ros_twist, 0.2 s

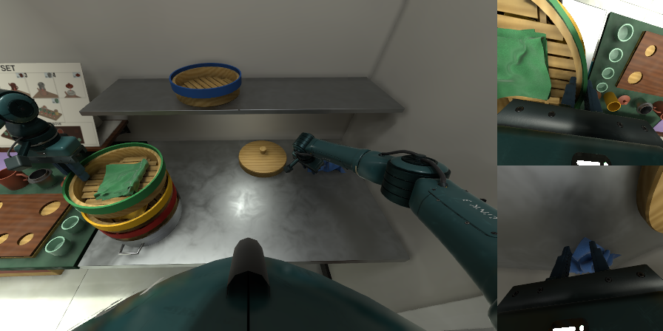R 640 -259 44, 30 -37 -88, 76 65 -1, 35. L 442 468 225, 0 1 -100, -2 100 1, 15. Base. Head 0 46. Camera 110 0 609, 70 0 -72, 0 -100 0

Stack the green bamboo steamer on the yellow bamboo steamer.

right_twist: {linear: {x: 0.000, y: 0.000, z: 0.000}, angular: {x: 0.00, y: 0.00, z: 0.00}}
right_gripper: {position: 0.035}
left_twist: {linear: {x: -0.005, y: 0.001, z: -0.003}, angular: {x: 0.00, y: 0.00, z: 0.00}}
left_gripper: {position: 0.000}
cmd_vel: {linear: {x: 0.000, y: 0.000}, angular: {z: 0.00}}
head: {pan: 0.00, tilt: 0.00}
